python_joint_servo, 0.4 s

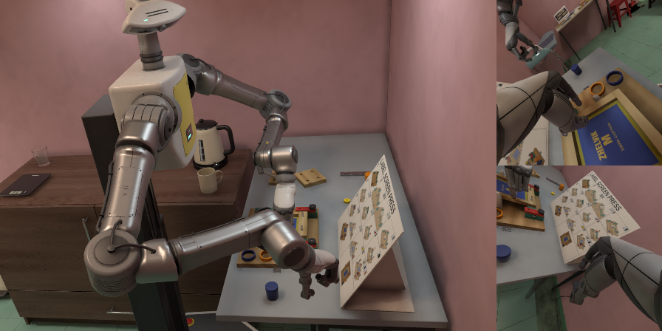R joints -9 70 -7 121 75 -51 -18, 465 -442 151, 0 0 -100, 74 67 0, 17, tips 16 27 122, 17 75 123, 7 47 80, -11 43 71. L joints 53 31 -90 119 46 -46 8, 389 -82 85, 0 0 -100, 11 99 0, 14, tips 15 -30 134, 16 -72 135, 7 -48 71, -11 -45 65. Torso joints 910. Base. Camera 399 -1259 922, -7 89 -45, 99 3 -11
right.servo_j([-0.165, 1.215, -0.115, 2.109, 1.311, -0.897, -0.315])
right.gripper.move(0.017)
right.move_thumb(0.016, 0.027, 0.122)
right.move_index(0.017, 0.075, 0.123)
right.move_middle(0.007, 0.047, 0.080)
right.move_ring(-0.011, 0.043, 0.071)
left.servo_j([0.934, 0.543, -1.565, 2.076, 0.800, -0.796, 0.142])
left.gripper.move(0.014)
left.move_thumb(0.015, -0.030, 0.134)
left.move_index(0.016, -0.072, 0.135)
left.move_middle(0.007, -0.048, 0.071)
left.move_ring(-0.011, -0.045, 0.065)
torso.move(0.910)
base.move(0.000, 0.000, 0.000)

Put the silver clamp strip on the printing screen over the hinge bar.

right.move_thumb(0.016, 0.028, 0.122)
left.servo_j([0.990, 0.567, -1.529, 2.153, 0.845, -0.844, 0.183])
left.gripper.move(0.012)
left.move_thumb(0.015, -0.031, 0.134)
left.move_index(0.016, -0.070, 0.136)
left.move_middle(0.007, -0.047, 0.077)
left.move_ring(-0.011, -0.044, 0.071)
